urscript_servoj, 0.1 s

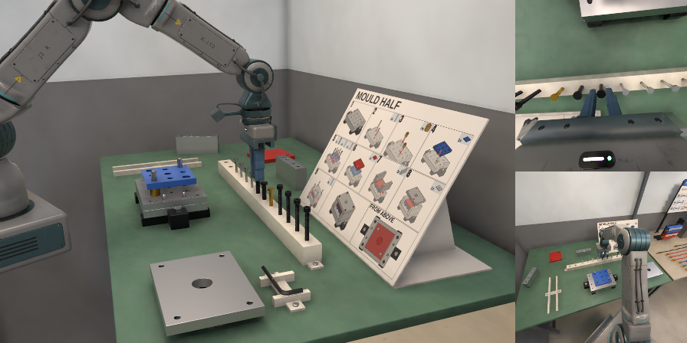R joints 39 39 10 87 -8 54 -2, 545 -308 933, 0 0 -100, 42 91 0, 18. Torso joints 508. Base. Camera -189 -1102 1263, 65 70 -29, 73 -68 -3
servoj([0.6871, 0.6849, 0.1809, 1.5178, -0.1419, 0.9498, -0.0336])
rq_move(213)
set_torso([0.508])
set_base([0.000, 0.000, 0.0000])

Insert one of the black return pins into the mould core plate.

rq_move(255)
